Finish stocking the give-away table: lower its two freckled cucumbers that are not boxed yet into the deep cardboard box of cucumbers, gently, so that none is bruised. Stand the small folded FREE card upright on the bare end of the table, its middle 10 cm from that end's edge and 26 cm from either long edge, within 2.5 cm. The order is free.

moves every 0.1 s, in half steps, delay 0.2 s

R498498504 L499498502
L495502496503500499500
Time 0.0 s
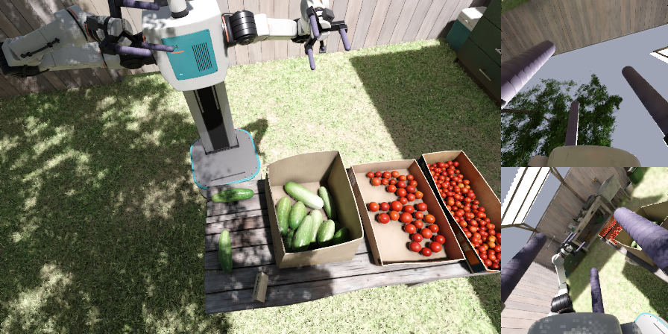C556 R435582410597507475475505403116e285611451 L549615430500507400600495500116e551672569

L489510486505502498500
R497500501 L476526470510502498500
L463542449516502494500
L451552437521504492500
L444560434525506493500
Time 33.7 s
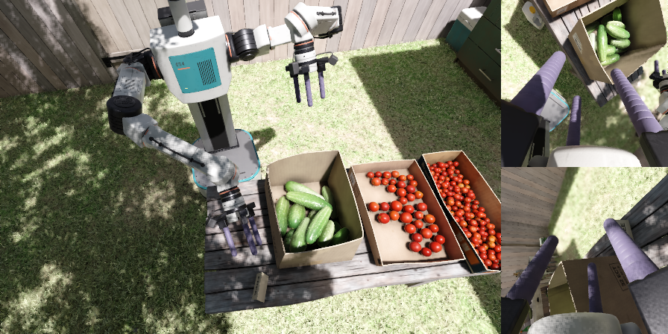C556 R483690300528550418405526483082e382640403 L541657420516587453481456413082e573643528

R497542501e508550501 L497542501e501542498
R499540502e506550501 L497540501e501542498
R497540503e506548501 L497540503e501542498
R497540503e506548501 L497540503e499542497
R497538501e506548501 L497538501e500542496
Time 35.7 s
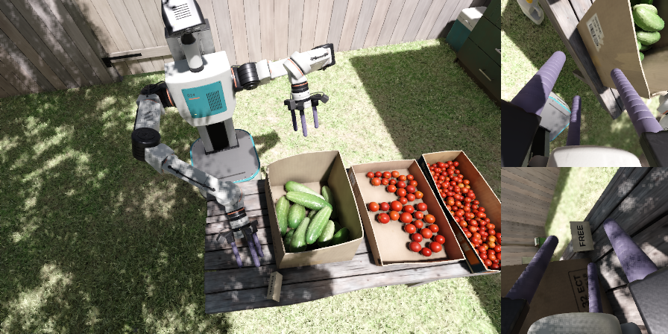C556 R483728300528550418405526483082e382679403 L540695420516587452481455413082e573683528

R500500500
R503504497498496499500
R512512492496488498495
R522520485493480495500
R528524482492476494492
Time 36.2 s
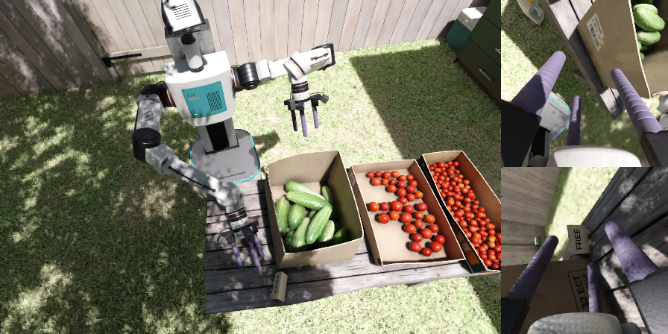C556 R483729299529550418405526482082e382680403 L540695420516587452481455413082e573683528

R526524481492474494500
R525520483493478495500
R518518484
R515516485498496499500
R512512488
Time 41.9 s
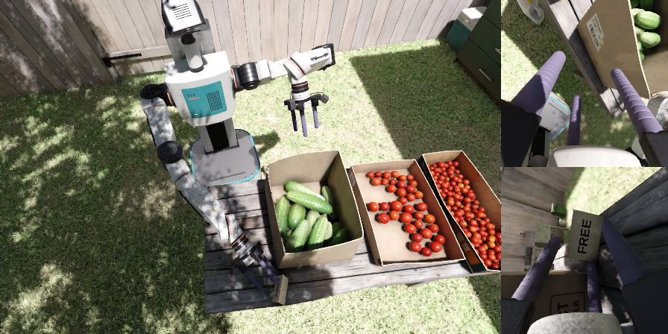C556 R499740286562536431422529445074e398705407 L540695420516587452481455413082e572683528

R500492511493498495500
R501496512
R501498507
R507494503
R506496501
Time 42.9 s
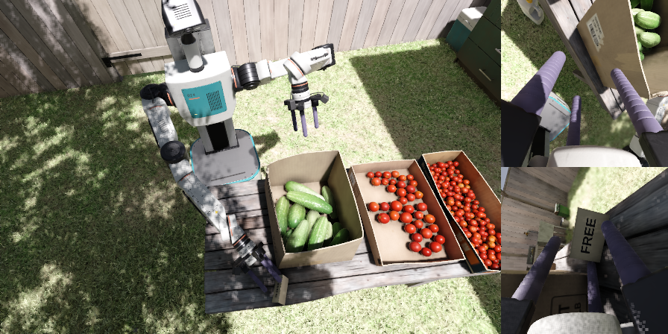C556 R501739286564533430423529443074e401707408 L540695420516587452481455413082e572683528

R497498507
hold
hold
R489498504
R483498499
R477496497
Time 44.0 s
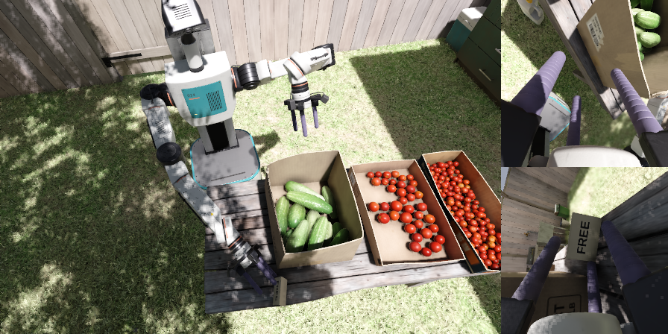C556 R497739284564533430423529443074e397707406 L540695420516587452481455413082e572683528

R481496498
R485498500
hold
hold
hold
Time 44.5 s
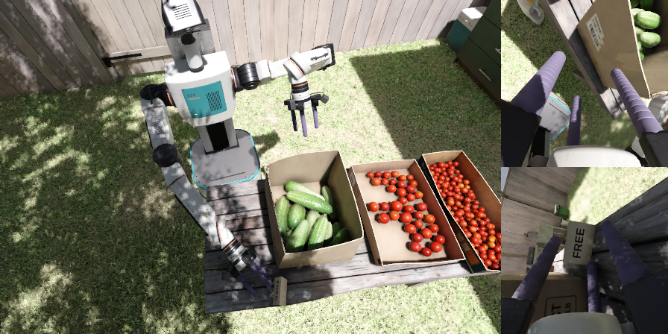C556 R492739282564533430423529443074e393707405 L540695420516587452481455413082e573683528

R500494511500502500500
R504494515
R504494517501504498500
R505496518501506498500
R508496517500506500500
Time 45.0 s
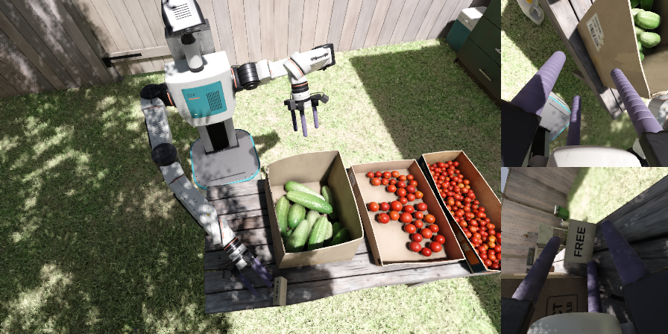C556 R493739283563533430422529444074e392706405 L540695420516587452481455413082e573683528

R512498516498508499500
R516496514499510497500
R520496509499510497500
R519498502498508499500
R511498496
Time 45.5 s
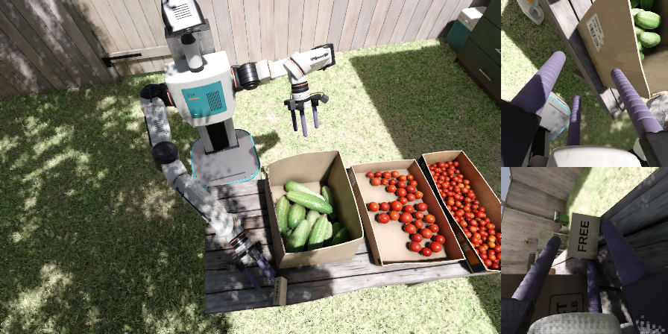C556 R497739286558532425419530450074e393703405 L540695420516587452481455413082e573683528

R506498496500502500500
R501496498
R499496502
hold
hold
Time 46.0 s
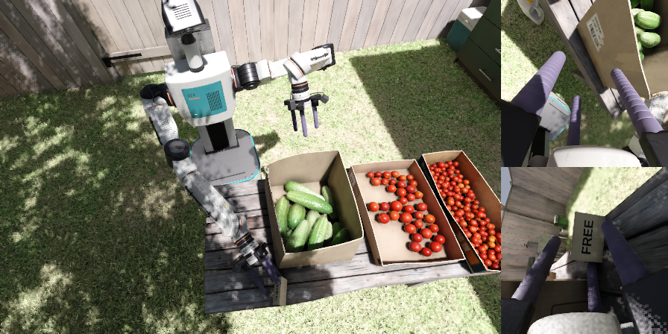C556 R501739284556531423417530452074e404705409 L540695420516587452481455413082e572683527

hold
R490496502498502499500
R485498500
R478498499
R474496500
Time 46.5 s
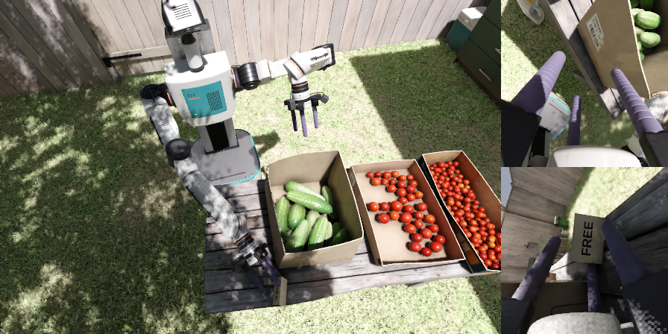C556 R500739283555531423417530453074e405706410 L540695420516587452481455413082e572683527

R473496501
R475496502
R476498500
R474498500
R474498500
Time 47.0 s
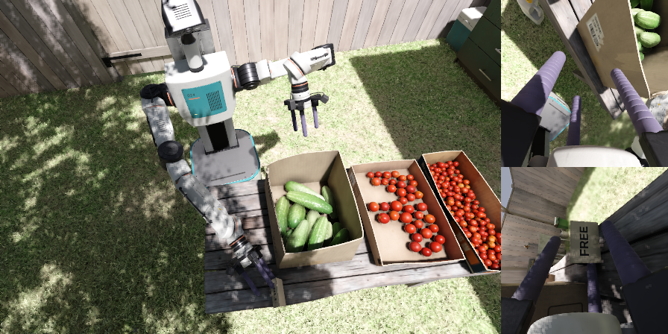C556 R494739281555531422417530453074e398704407 L540695420516587452481455413082e572683528

R475498502
R483498504
hold
hold
hold
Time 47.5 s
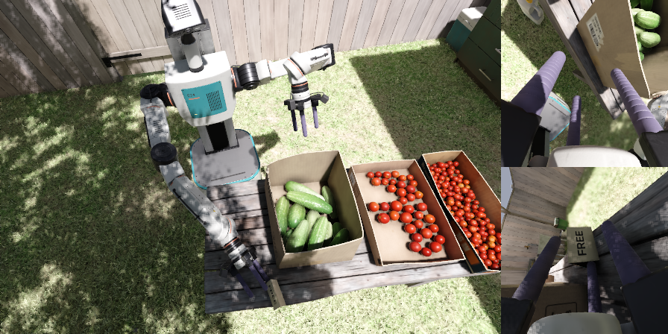C556 R489739280555531423417530453074e391704404 L540695420516587452481455413082e573683528

hold
R505496518
R516494529501498498491
R518494528502498496500
R518496523502498496482
R520498520503498497500
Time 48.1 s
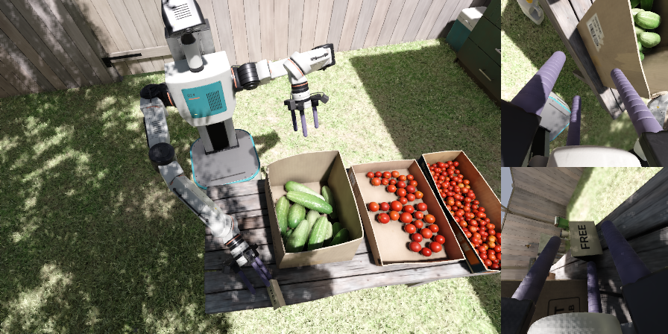C556 R492738283556531423418531452074e390704404 L540695420516587452481455413082e573683528

R520498515
R518498508501498498500
R515500500502498496500
R512502497
R507502494
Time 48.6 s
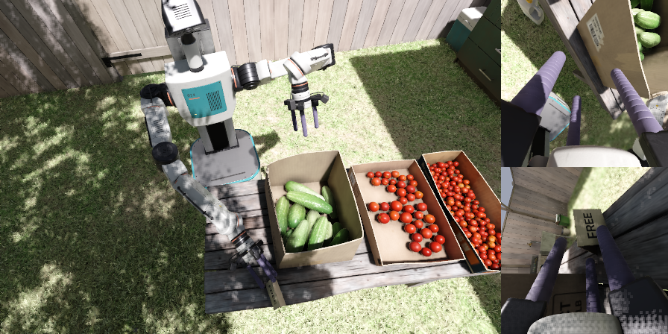C556 R498739286558531425419533451056e393704405 L540695420516587452481455413082e573683528

R503500497
hold
hold
hold
hold
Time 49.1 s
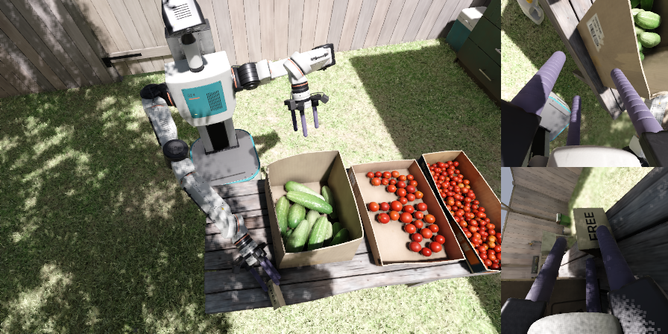C556 R501739284559531425420534451056e402705409 L540695420516587452481455413082e572683527

R496496505500500500496
R497496503501500498500
R497496501499500497491
R496496500
R495498502e523508512
hold
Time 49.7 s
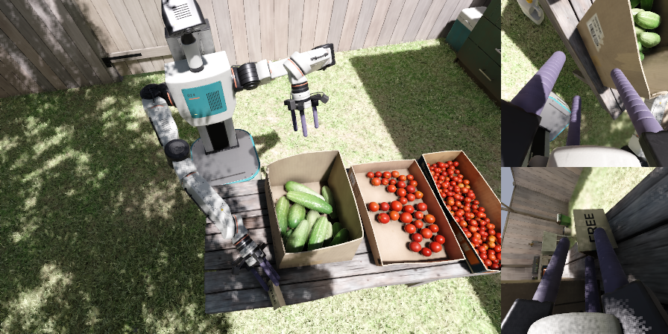C556 R501739283559530425420535451047e404706410 L540695420516587452481455413082e572683528

hold
hold
R495496507500500500496
hold
hold
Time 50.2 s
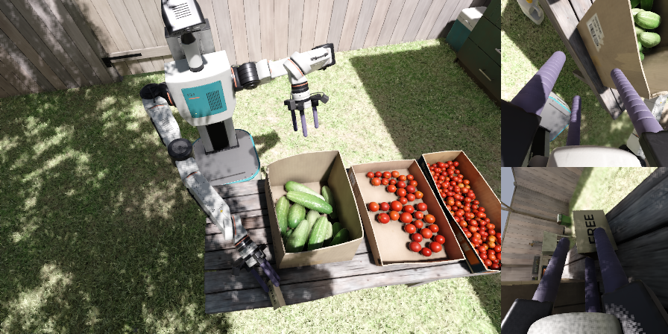C556 R501740283559530425420535451047e407707411 L540695420516587452481455413082e573682528

hold
R496496505500500500495
hold
hold
R495496507
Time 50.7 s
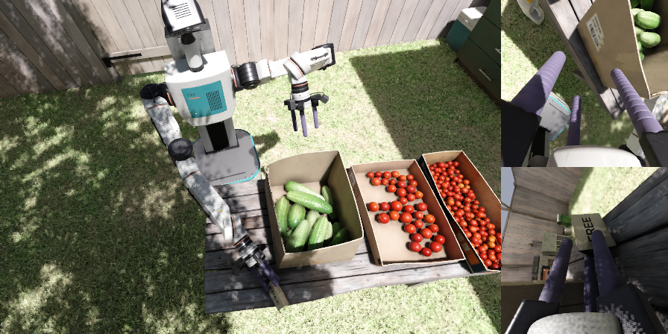C556 R501739283559530425420535451038e408707412 L540695420516587452481455413082e573682528

R495496507500500500496
R495496507
hold
hold
hold
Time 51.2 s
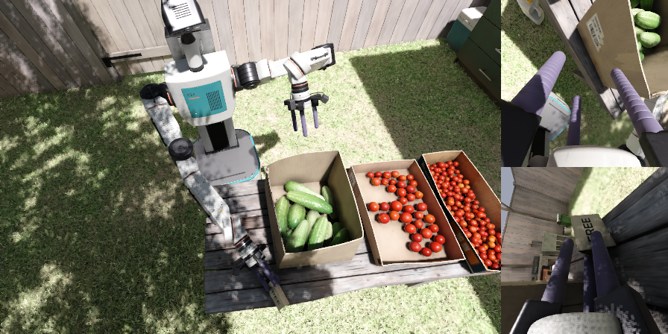C556 R501739283559531425420534451034e408707412 L540695420516587452481455413082e573682528

hold
R496494509501500498496
R496494509499500497493
R492496508498500499500
hold
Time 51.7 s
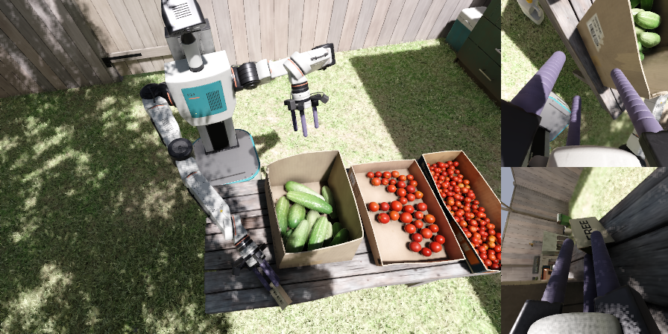C556 R501739283559530425420535451030e407707411 L540695420516587452481455413082e573682528

R495496507
R497496507
R497496507500500500497
R495496507500500500496
R495496507500500500490
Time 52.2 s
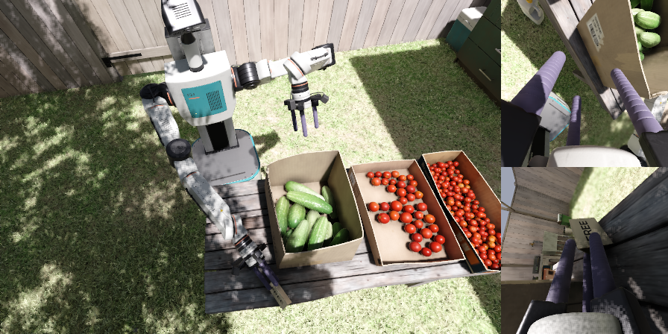C556 R501739283559530425420535451027e406707410 L540695420516587452481455413082e573682528

R495496507500500500505
R497494507
R495490507
R494484508500500500495
R491478511
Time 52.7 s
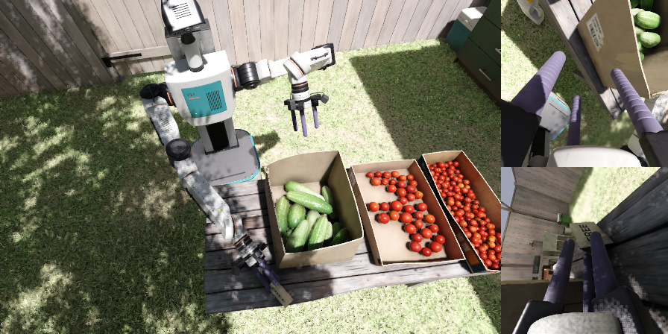C556 R501739283559530425420535451030e405706410 L540695420516587452481455413082e573682528

R488480512
hold
hold
hold
hold
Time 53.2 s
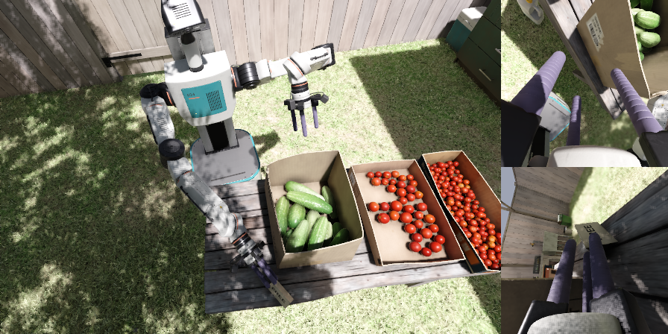C556 R500735284559530425420535451026e399702407 L540695420516587452481455413082e573682528

hold
hold
R495496507 L497500501
Re500506500 L497506501e501508498
R496494505e498510499 L497516501e501518498
Re498514499 L499522502e499526497
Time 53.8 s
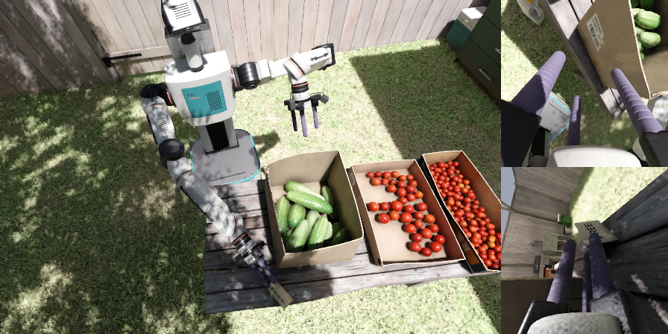C556 R500735284559530425420535451026e399702407 L540696419516587452481455413082e573682528

Re496516498 L499526502e499530497
Re495518498 L497530503e501532498
Re496520498 L497532503e501534498
Re498520499 L497534501e501534498
R498498505e500518500 L497530501e499532497
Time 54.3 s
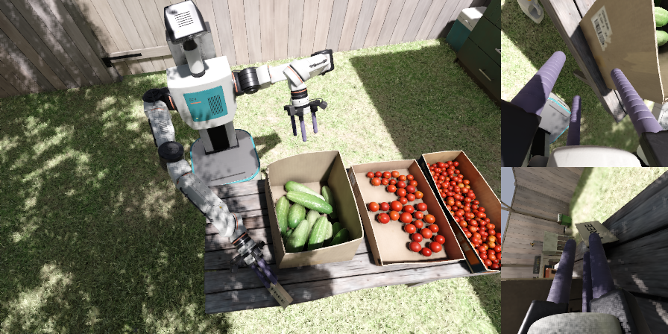C556 R500735284559530425420535451026e398705406 L540704420516587452481455413082e573690528

Re502518501 L497524501e499528497
L499516502e500522496
R496496505 L499508502e501512498
Le500502500
hold
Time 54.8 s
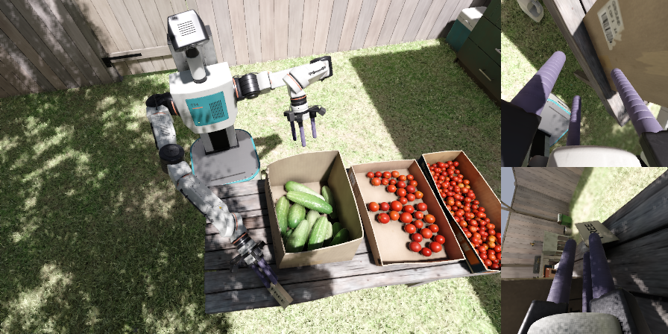C556 R500735284559530425420535451026e397709406 L540711420516587453481456413082e573698527

hold
L497500501
hold
R494500508501502498500
R485500513504504495500
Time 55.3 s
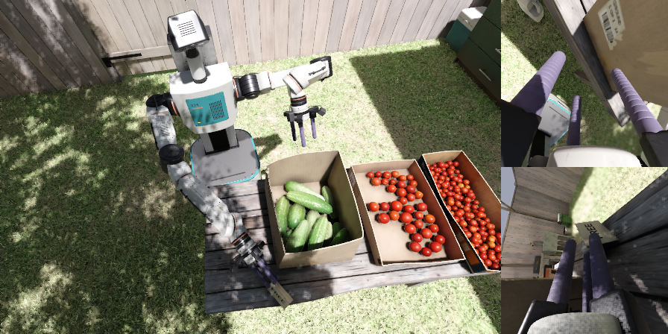C556 R500735284559530425420535451026e397709406 L540712420516587452481455413082e573699528

R478500516507506494496e462496488
R475504513508508491500e464508488
R475512507511510490500
R479520497510510491500
R484522491510510491500
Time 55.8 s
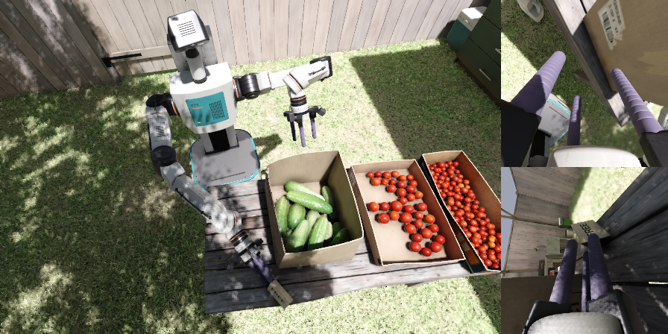C556 R495737286557531424420542458022e389708404 L540712420516587452481455413082e573699528

R491522490508508492500
R498518490505506493500
R500512496503504497500
hold
hold
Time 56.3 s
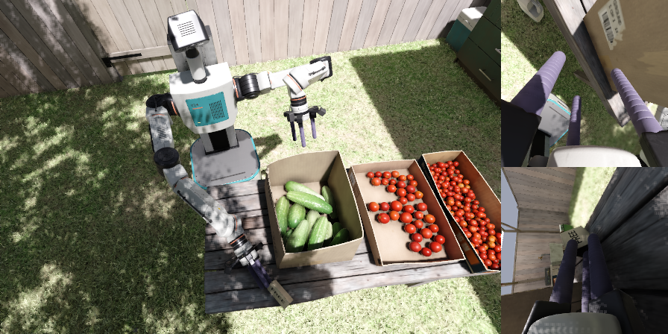C556 R494743283553534422420550467022e391712404 L540712420516587452481455413082e573699528

hold
hold
R497498503
R497498501
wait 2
R496498505
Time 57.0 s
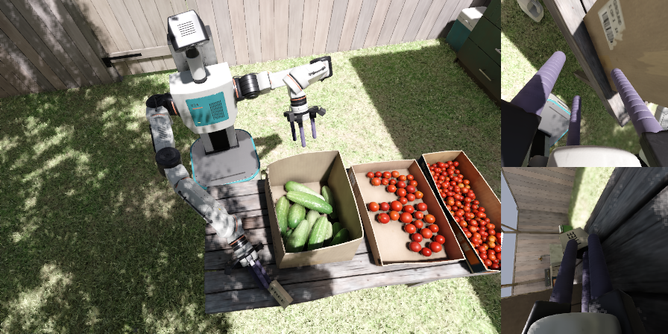C556 R493743283553534422420550468022e393713405 L540712420516587452481455413082e573699528

hold
R499498502
R509496495499500497500
R513494490
R511492490
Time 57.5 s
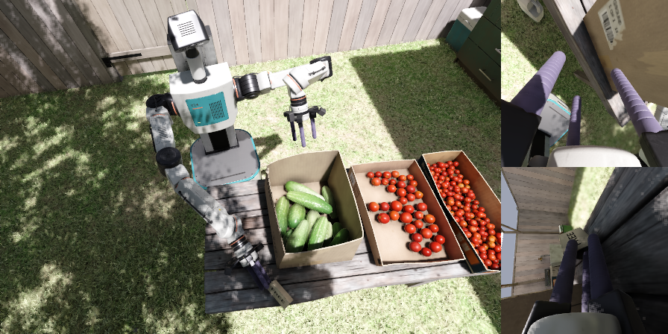C556 R494743282553534422420550468022e394713405 L540712420516587452481455413082e573699528

R505494493
R500502500e556512531
R496504505
hold
hold
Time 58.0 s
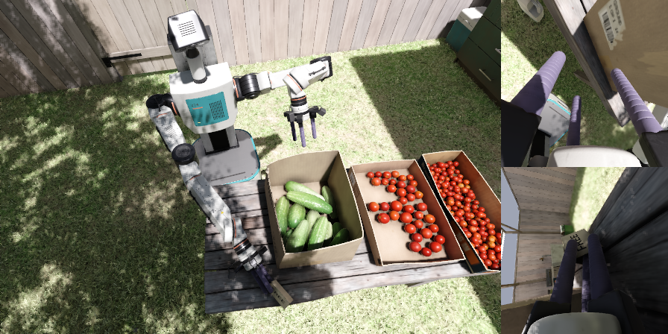C556 R497743279553533422420551468022e410717412 L540712420516587452481455413082e573699528

R497496507500500500497
hold
R497496507501502498493e496502498
R497494507502502496500e493502497
R497494507502502495496e495502498
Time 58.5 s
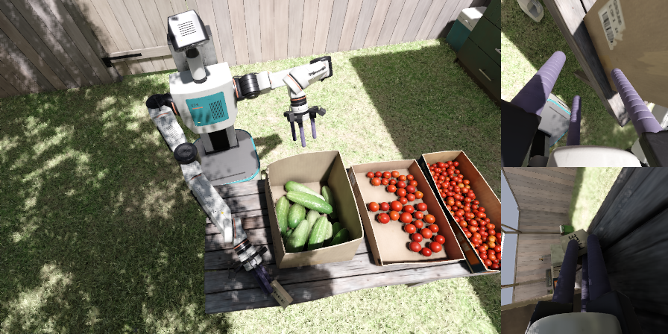C556 R497743279553533422420551468019e411717413 L540712420516587452481455413082e573699528

R497496507502502495500e494502499
R497496507502502496500e495500498
hold
hold
hold
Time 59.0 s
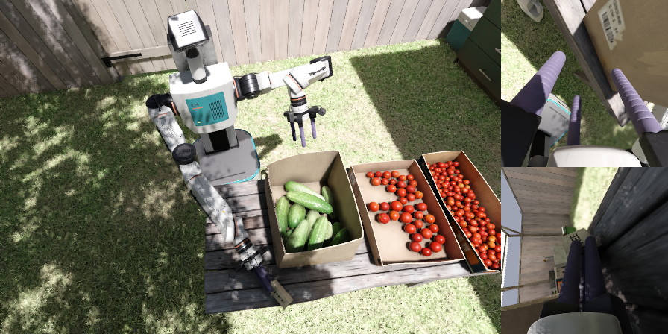C556 R497743280553533422422555470010e409717412 L540712420516587452481455413082e573699528

hold
R495496507500500500503
R495494507500500500503
R495494507500500500503
R495496507500500500497
hold
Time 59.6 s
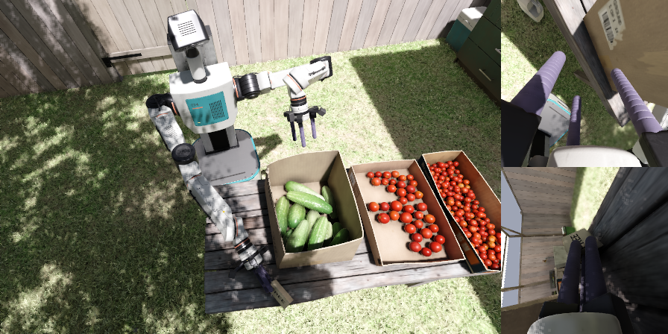C556 R497742280552533422422555471013e409716411 L540712420516587452481455413082e573699528

hold
hold
hold
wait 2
R494490508
R493484510
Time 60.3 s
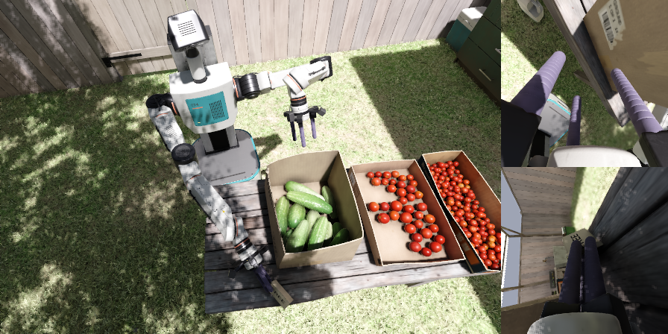C556 R497742280552533422421555471009e408716411 L540712420516587452481455413082e573699528

R490476513
R487474519
R476480524
R471484531e427460477
R468488534
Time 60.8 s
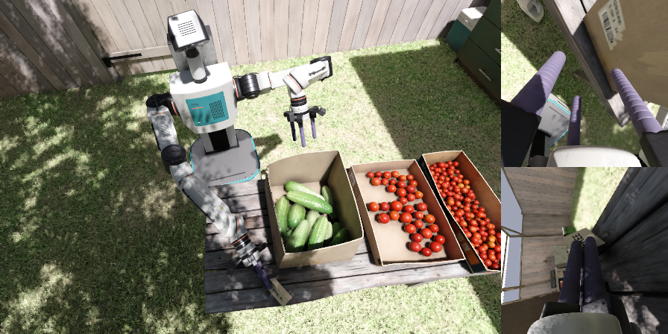C556 R496738282552533421421554471009e399711407 L540712420516587452481455413082e573699528

R463490540
R459494543
R456492546
R451494553
R446494557
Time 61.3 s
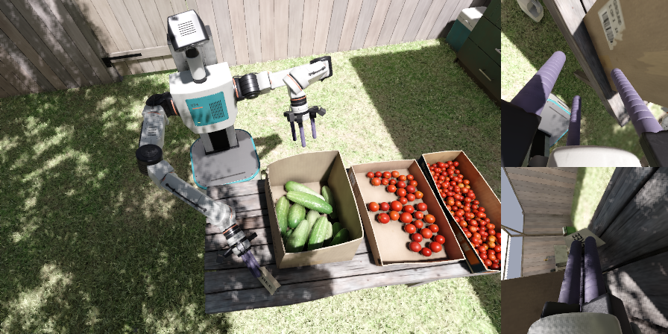C556 R486736292552533421421554471009e377702401 L540712420516587452481455413082e573699528

R441498564
R434500571
R429500576
R429502576
R431504572
